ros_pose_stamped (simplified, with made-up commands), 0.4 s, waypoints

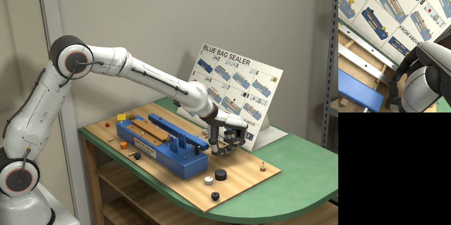R 746 -121 18, 1 -9 -100, 100 0 1, 3, tips 24 48 155, 26 82 156, 9 64 89, -14 60 80, -31 60 72. Base. Camera -321 -1293 960, 52 73 -44, 80 -60 -5
pose: {position: {x: 0.7463, y: -0.1208, z: 0.0176}, orientation: {x: 0.707, y: 0.706, z: -0.025, w: 0.036}}
gripper: {position: 0.0033}
thumb: {thumb_x: 0.0244, thumb_y: 0.0483, thumb_z: 0.1547}
index: {index_x: 0.0256, index_y: 0.0816, index_z: 0.1564}
middle: {middle_x: 0.0092, middle_y: 0.0641, middle_z: 0.0889}
ring: {ring_x: -0.0140, ring_y: 0.0601, ring_z: 0.0799}
little: {little_x: -0.0311, little_y: 0.0597, little_z: 0.0723}
base: {forward: 0.0000, left: 0.0000, turn_left: 0.000}

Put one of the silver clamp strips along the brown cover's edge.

pose: {position: {x: 0.7469, y: -0.1319, z: 0.0173}, orientation: {x: 0.707, y: 0.706, z: -0.025, w: 0.036}}
gripper: {position: 0.0000}
thumb: {thumb_x: 0.0257, thumb_y: 0.0593, thumb_z: 0.1495}
index: {index_x: 0.0275, index_y: 0.0721, index_z: 0.1514}
middle: {middle_x: 0.0093, middle_y: 0.0642, middle_z: 0.0887}
ring: {ring_x: -0.0141, ring_y: 0.0606, ring_z: 0.0798}
little: {little_x: -0.0306, little_y: 0.0597, little_z: 0.0721}
base: {forward: -0.0001, left: -0.0002, turn_left: 0.000}
